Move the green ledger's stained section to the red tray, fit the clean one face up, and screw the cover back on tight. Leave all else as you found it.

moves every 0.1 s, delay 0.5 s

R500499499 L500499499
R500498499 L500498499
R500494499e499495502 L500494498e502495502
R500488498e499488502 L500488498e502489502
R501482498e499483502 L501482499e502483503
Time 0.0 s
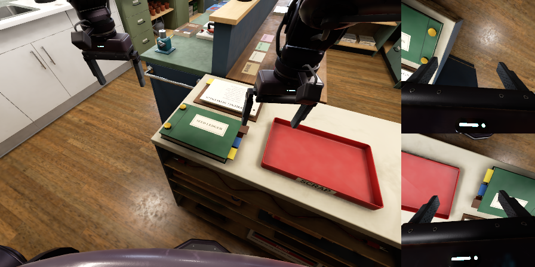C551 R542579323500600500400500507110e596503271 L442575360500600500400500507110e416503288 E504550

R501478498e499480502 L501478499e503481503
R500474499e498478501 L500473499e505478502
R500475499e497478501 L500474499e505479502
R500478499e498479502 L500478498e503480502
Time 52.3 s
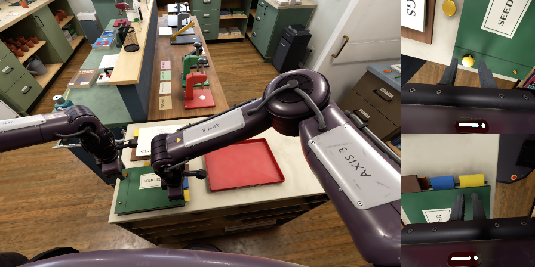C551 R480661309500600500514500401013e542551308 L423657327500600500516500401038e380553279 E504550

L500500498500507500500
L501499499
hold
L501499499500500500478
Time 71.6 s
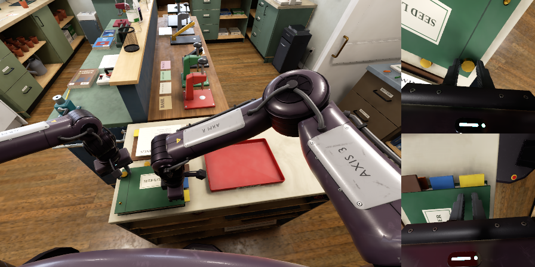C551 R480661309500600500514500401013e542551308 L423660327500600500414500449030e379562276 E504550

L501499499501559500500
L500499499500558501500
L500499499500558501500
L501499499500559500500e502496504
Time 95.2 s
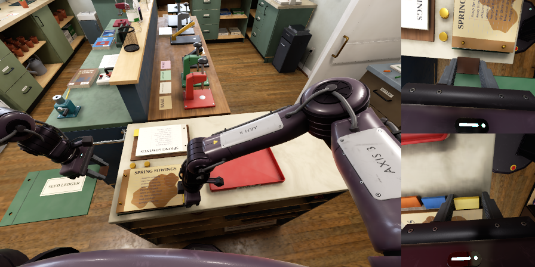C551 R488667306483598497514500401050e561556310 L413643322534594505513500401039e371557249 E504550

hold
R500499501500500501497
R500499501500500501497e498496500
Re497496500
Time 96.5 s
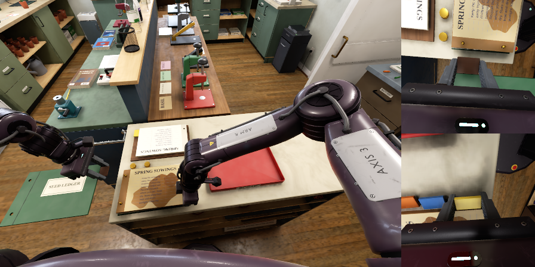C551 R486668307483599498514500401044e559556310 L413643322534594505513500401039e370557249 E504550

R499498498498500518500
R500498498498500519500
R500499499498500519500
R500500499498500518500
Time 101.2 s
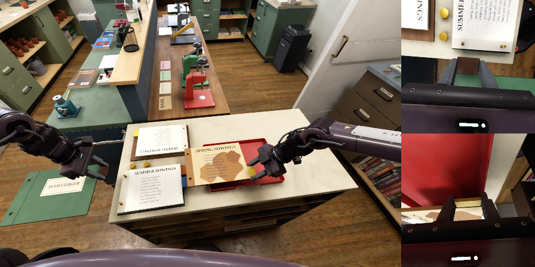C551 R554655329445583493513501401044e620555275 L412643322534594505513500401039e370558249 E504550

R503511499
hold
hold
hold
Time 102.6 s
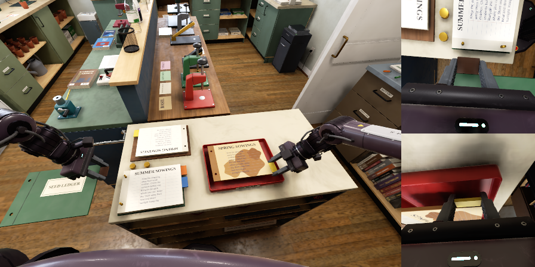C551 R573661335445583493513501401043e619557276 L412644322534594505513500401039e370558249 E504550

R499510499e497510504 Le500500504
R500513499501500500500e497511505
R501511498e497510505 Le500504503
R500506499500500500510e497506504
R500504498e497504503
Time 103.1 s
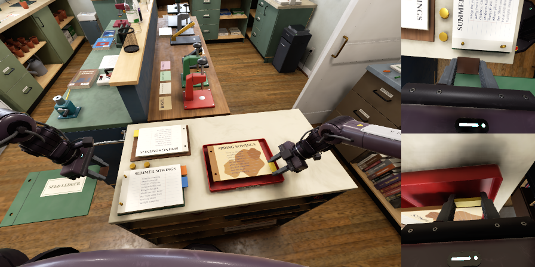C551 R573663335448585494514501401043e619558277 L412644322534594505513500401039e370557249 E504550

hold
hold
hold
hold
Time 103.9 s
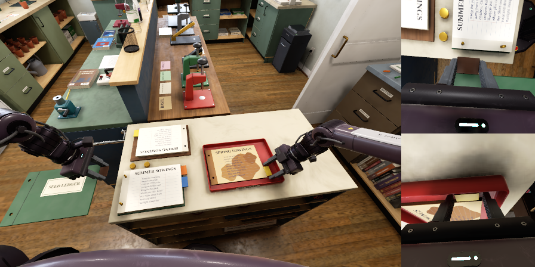C551 R573668336450586494514501401053e618561278 L412643322534594505513500401039e370558249 E504550

R506500500501500491500
R503500500501500494500
hold
R501499499
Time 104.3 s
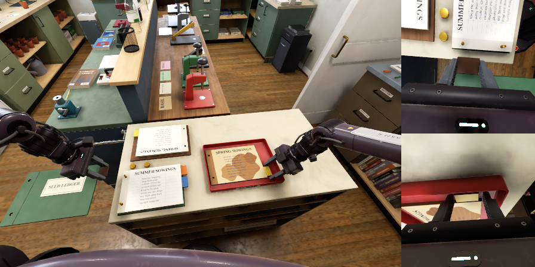C551 R574668335456590494514501401053e618560278 L412643322534594505513500401039e370558249 E504550

hold
hold
hold
R500491499
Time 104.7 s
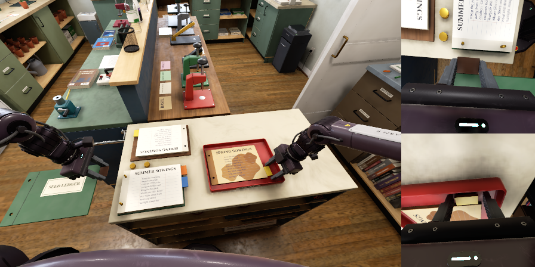C551 R575668336465593495514500401054e618559279 L412643322534594505513500401039e370558249 E504550

R501482499
R502472499
R502467498
R502471499
R501480499
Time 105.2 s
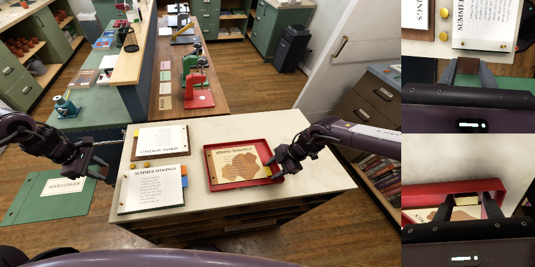C551 R575667335464593495514500401053e618558278 L412643322534594505513500401039e370558249 E504550

R501490499
hold
hold
hold
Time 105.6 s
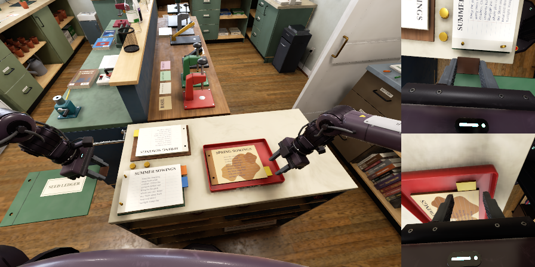C551 R576654336465593496514501401053e621553275 L412643322534594505513500401039e370558249 E504550

hold
hold
hold
hold
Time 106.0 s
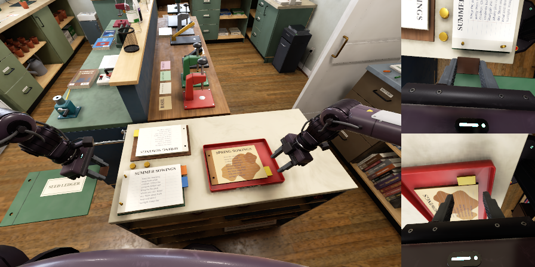C551 R576652336464593496514500401053e621552274 L412643322534594505513500401039e370558249 E504550

R501500498
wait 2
R500499499
B500503503
B500511510
B499522520
B498533530
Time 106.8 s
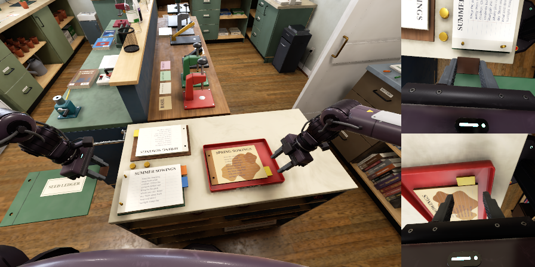C551 R576652335464593495514500401053e621552274 L412643322534594505513500401039e370558249 E504550

B498543539
B497550546
B496554551
B496556553
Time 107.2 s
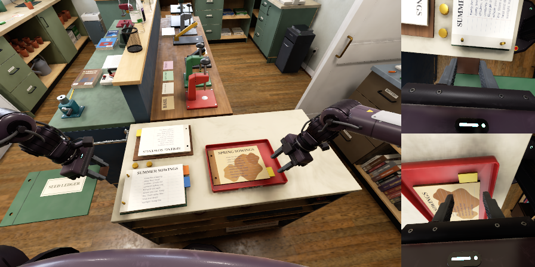C551 R575652335464593495514501401053e618552274 L411643322533594505513501401039e367558249 E504550

B496556552
B496553549
B497547544
B498539537
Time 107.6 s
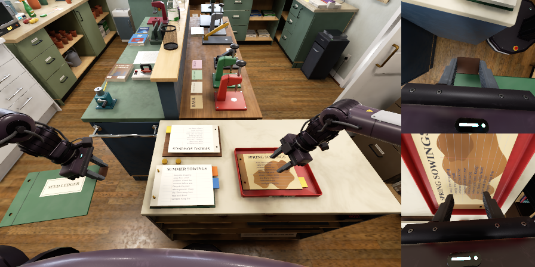C551 R576652335464593495514500401053e621552273 L412644321534594505514500401039e370558248 E504550

B499530528
B499520518
B500509509
B502507507
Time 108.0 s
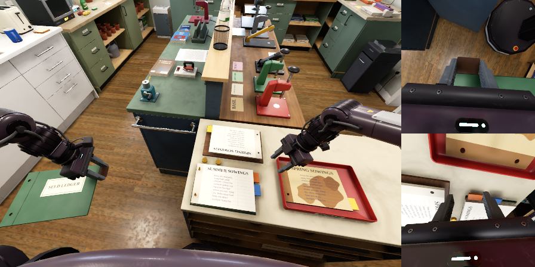C551 R576652335465593495514500401053e622552274 L413644322534594505514500401039e371558248 E504550

B506514514
B509526526
B512538537
B515547545
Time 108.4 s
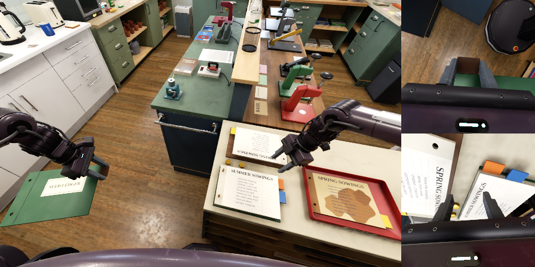C551 R577652335465593495514500401053e623552274 L414643322534594505513500401039e372558249 E504550

B517553550
B517555553
B517555554
B516552552
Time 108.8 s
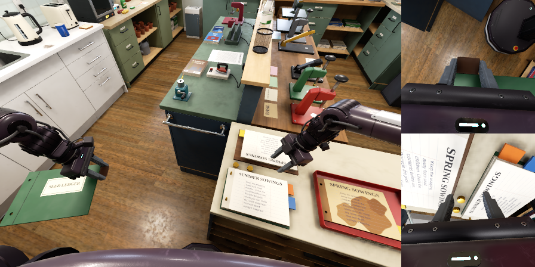C551 R574652336464593496514501401053e617552275 L411643322533594505513501401039e367558250 E504550

B515548547
B513541539
B511531530
B507520520
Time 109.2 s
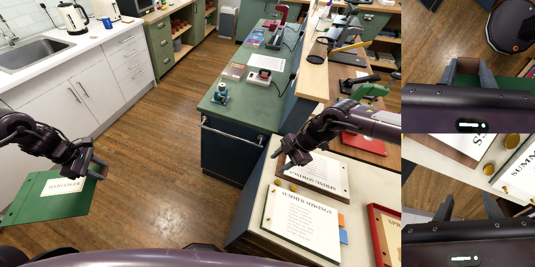C551 R576652335465593495514500401053e622552273 L413644321534594505513500401039e370558248 E504550

B503509509
hold
hold
hold
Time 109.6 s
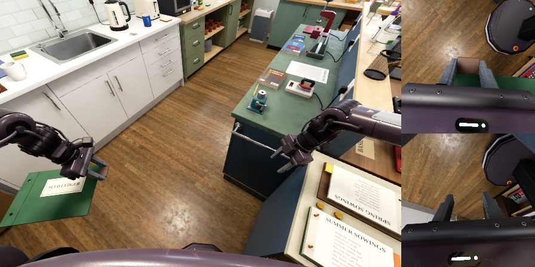C551 R577652335465594495514500401053e623552273 L413644321534594505514500401039e372558248 E504550

hold
hold
hold
hold
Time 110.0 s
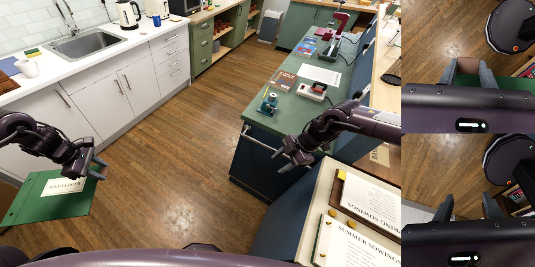C551 R576652335464593496514500401053e621552274 L413643322534594505513501401039e370558249 E504550

hold
hold
E499501
E488506
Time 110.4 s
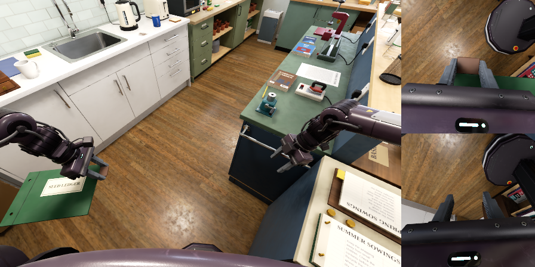C551 R576652335465593495514500401053e621552274 L412644322534594505513500401039e370558249 E504550

E470514
E458519
E464517
hold
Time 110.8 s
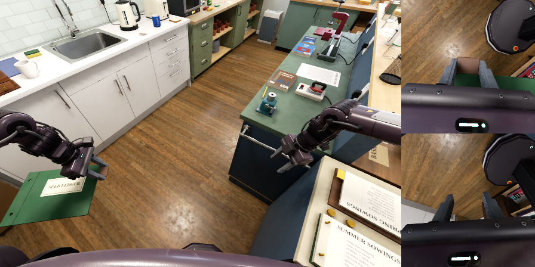C551 R576652336464593495514500401053e621552274 L412643322534594505514500401039e370558249 E504550

hold
hold
hold
hold
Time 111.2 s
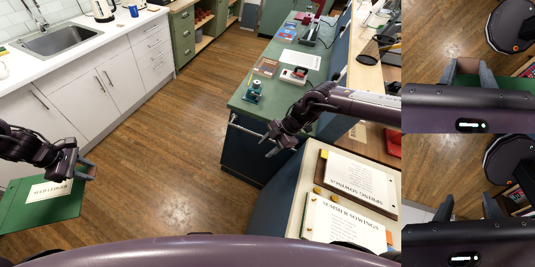C555 R561651346465593490528500404053e614551291 L401642309533594510527500404039e369557231 E496554

hold
R507500499501494499500
R516500500501486497500
R525499501503477494500
R533500502505470493500e491496509
R538500502505466493500e492496508
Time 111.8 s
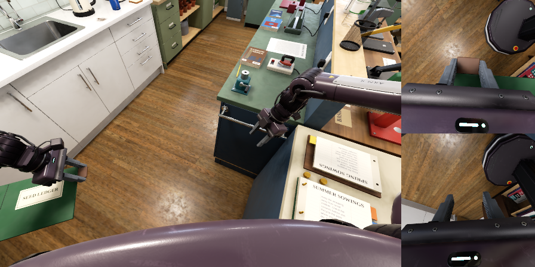C555 R557651348466593489531500405053e612551295 L399642306532594511530500405039e369557227 E494555

R539500501505465494500e495498505
R538499502505464496500e497498503
R539501502504464497500
R539500503503464499500e498499502
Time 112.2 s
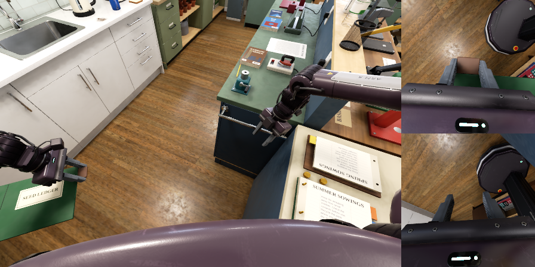C555 R565651348475596485554501416053e610549298 L399642306532594511530500405039e369557227 E494555

R538500503501464500500e497500503
R538500503500463499500e496499504
R538499503501463499500e499501501
R538499503500464500500e500501500
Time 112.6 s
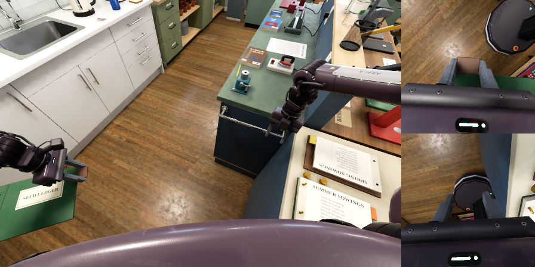C555 R582651350491598483590501456053e609548298 L399642306532594511530500405039e369557227 E494555

R538501502499464500500e500505501
R538503503498464498500e497508504
R538506502496464497500e495509506
R537509503495465495500e493512508
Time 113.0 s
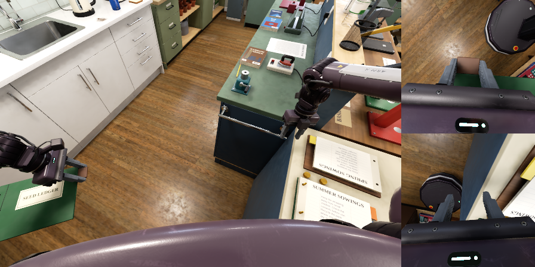C555 R599651352502598483599500510053e609547298 L399642306532594511530500405039e369557227 E494555

R534511503494468493500e492511510
R526510501495475493500e492509508 Le500498504
R517506500497484495500e496508503 Le500496504
R508502500499492498500
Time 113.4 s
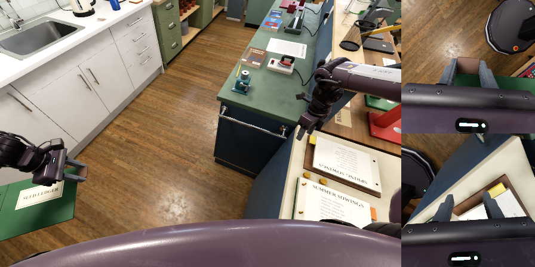C555 R616653353512598484580500560053e608550299 L399642306532594511530500405039e369557227 E494555

hold
R500499499
R500499499
hold
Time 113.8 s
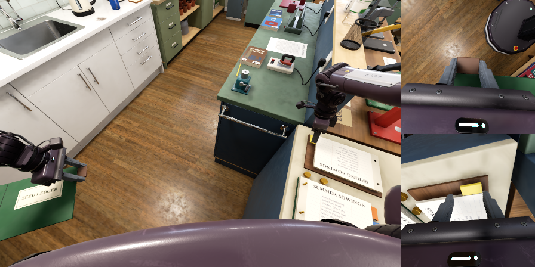C555 R629657354527595485548500588053e606553301 L399642306532594511530500405039e369557227 E494555

hold
R498505500501500500497
R496511501
R495514501
R496514501
R499513499
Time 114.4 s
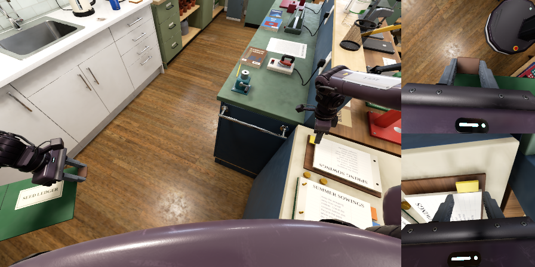C555 R630657355529595485544501590053e606554301 L399642306532594511530500405039e369557227 E494555

R502509497
R504504496e500508501
R506500496e502508499
hold
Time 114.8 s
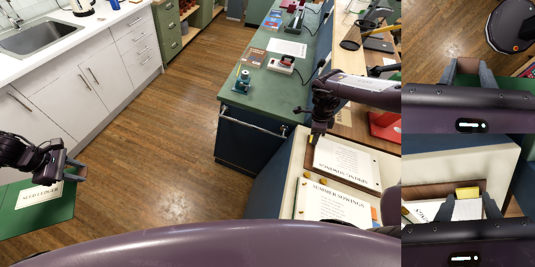C555 R628662356529595486544500590050e604557303 L399642306532594511530500405039e369557227 E494555

hold
hold
R500499498500500500475
hold
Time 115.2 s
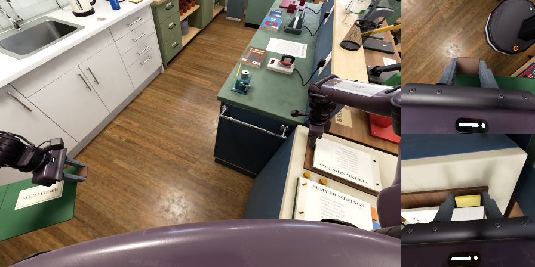C555 R629666355529595486544500590050e605560302 L399642306532594511530500405039e369557227 E494555

hold
hold
hold
hold
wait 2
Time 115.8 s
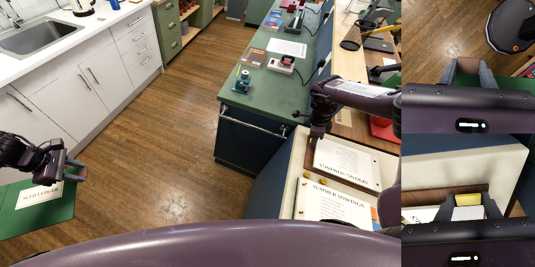C555 R630666355529595486544500590050e605560302 L399642306532594511530500405039e369557227 E494555

R500494499
R500488499
R501481498499500498500
R501477498498500497500
R501478498
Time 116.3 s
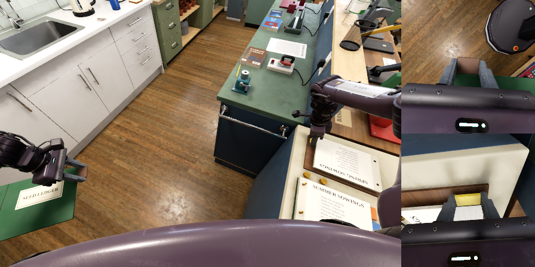C555 R630666355529595486544500590043e605560302 L399642306532594511530500405039e369557227 E494555

R500481498498500498500
R500489498
hold
hold
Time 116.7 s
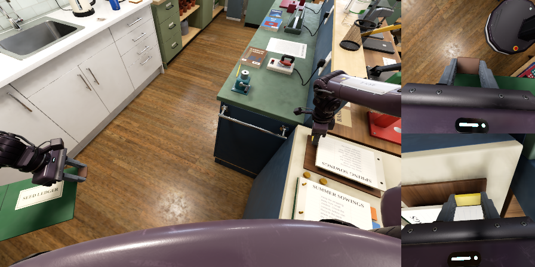C555 R630659355530594486544500590043e607556301 L398642306532594511530500405039e369557227 E494555

R500498498
B498494494
B493482482
R503500498499500499500 B488470470
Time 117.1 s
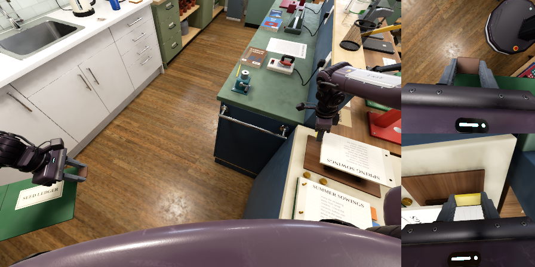C555 R630654355531594485544500590043e607554300 L399642306532594511530500405039e369557227 E494555

B484459459
B480451451
B477446445
B476444443
B477444443
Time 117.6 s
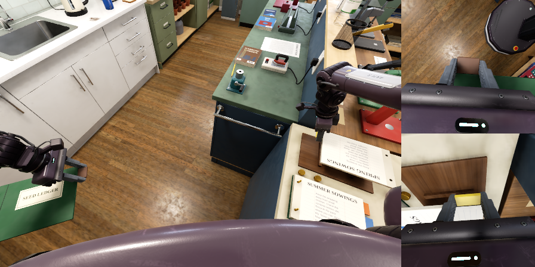C556 R632653354532593484544500590043e610554299 L400643306533594511530500405039e373557226 E494555

B479448447
B481454453
B484463462
B489473472
